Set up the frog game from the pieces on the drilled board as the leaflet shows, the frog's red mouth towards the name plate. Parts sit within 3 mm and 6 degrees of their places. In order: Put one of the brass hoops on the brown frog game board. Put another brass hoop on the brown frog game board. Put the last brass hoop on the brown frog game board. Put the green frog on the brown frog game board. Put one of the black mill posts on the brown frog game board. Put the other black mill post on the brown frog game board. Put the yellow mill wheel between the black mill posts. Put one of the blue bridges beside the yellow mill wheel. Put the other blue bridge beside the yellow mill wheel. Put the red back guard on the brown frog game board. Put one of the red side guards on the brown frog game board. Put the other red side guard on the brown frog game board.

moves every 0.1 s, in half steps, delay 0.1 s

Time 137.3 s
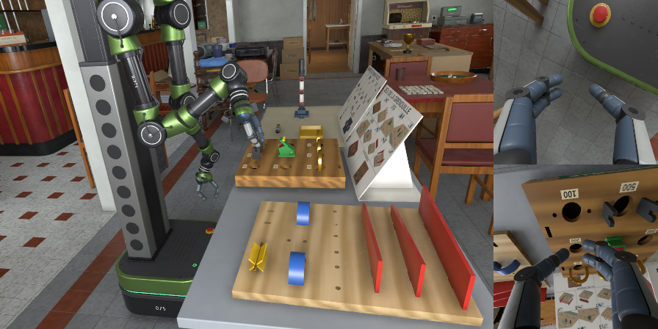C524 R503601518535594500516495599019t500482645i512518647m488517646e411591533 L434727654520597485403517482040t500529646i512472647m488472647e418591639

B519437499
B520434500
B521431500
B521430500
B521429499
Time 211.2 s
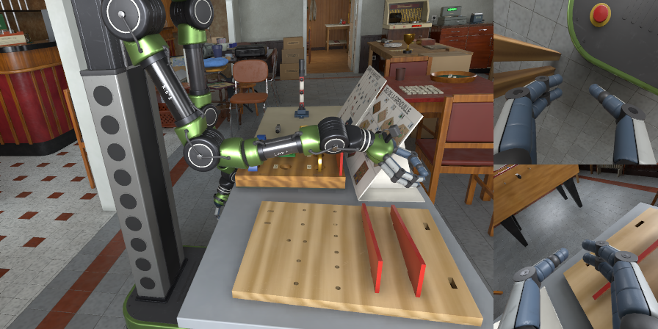C524 R600602437567554450431520430020t500480645i512518646m488518646e465585467 L464727594520597485403517482040t500529646i512472647m488472647e448591579

R432530425559542538500
R427520431556544535500
R426514438552544532500
R428506444549546529500
R429502452544546526500
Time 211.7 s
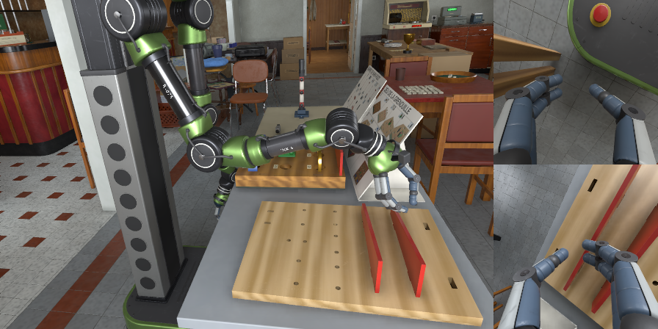C524 R585609421534588467409522465020t500480645i512518646m488518646e470582460 L464727594520597485403517482040t500529646i512472647m488472647e448591579

R433498459539544524500
R438494465534542522500
R446492471529538519500
R452490475525534516500
R460488479520530514500
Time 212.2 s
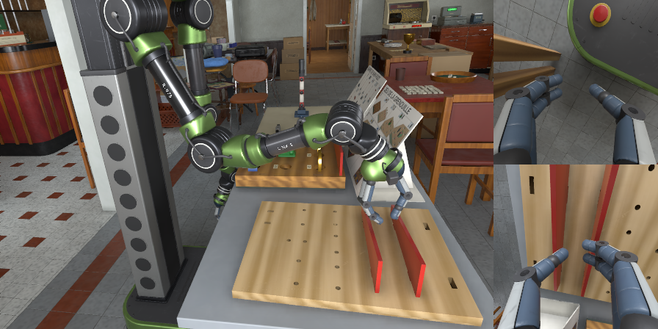C524 R570610412509599488400510501020t500480645i512518646m488518646e472580454 L464727594520597485403517482040t500529646i512472647m488472647e448591579

R467490485517524511500
R472492489512518508500
R480494492508512505500
hold
hold
